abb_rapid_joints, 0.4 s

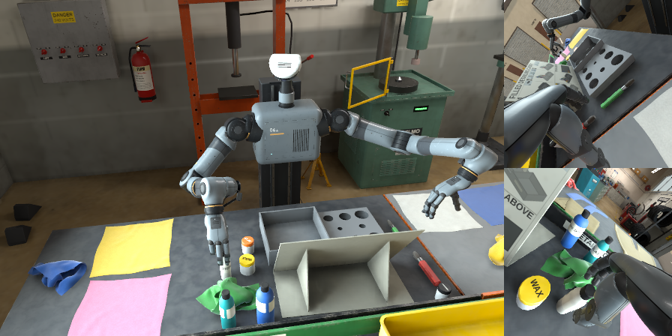R joints 19 47 -8 114 37 -85 28, 593 -319 932, 0 0 -100, 100 0 0, 56, tips 17 11 124, 27 85 125, 6 83 125, -13 40 67. L joints 29 67 1 77 102 -105 -83, 535 473 972, 14 1 -99, 0 100 1, 96, tips 17 13 122, 29 -106 123, 6 -107 125, -18 -107 121. Torso joints 605. Base. Camera 1511 -302 1782, -86 8 -50, 12 99 -4
T_ROB_R: MoveAbsJ [18.9,46.5,-7.9,114.1,37.4,-84.7,27.8], vmax, fine, tool0;
T_ROB_R: g_MoveTo 56.4;
T_ROB_R: Set_thumb [16.8,11.2,123.7];
T_ROB_R: Set_index [27.0,85.0,125.1];
T_ROB_R: Set_middle [5.6,83.3,124.6];
T_ROB_R: Set_ring [-13.1,40.3,66.8];
T_ROB_L: MoveAbsJ [29.4,67.3,1.1,77.4,102.0,-104.8,-83.4], vmax, fine, tool0;
T_ROB_L: g_MoveTo 96.0;
T_ROB_L: Set_thumb [16.9,12.7,122.0];
T_ROB_L: Set_index [29.1,-106.0,123.5];
T_ROB_L: Set_middle [5.6,-106.9,124.6];
T_ROB_L: Set_ring [-18.0,-107.0,121.0];
Set_torso [604.6];
Set_base [0.0,0.0,0.0];

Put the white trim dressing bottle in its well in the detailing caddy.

T_ROB_R: MoveAbsJ [16.7,45.5,-9.2,113.0,35.3,-81.4,27.5], vmax, fine, tool0;
T_ROB_R: g_MoveTo 58.1;
T_ROB_R: Set_thumb [16.7,9.9,123.7];
T_ROB_R: Set_index [27.0,84.0,125.1];
T_ROB_R: Set_middle [5.6,84.3,124.6];
T_ROB_R: Set_ring [-13.1,40.3,66.0];
